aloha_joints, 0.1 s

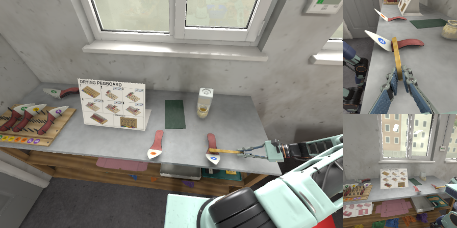R joints 63 73 13 81 26 72 10, 388 -210 30, 14 82 -55, 97 0 24, 13. Torso joints 408. Base. Head 6 49. Camera -2 142 762, 66 7 -75, 10 -99 0
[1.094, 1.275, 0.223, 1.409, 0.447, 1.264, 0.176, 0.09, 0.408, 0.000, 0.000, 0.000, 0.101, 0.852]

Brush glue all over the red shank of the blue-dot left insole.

[1.082, 1.248, 0.237, 1.498, 0.466, 1.195, 0.165, 0.07, 0.408, 0.000, 0.000, 0.000, 0.098, 0.850]
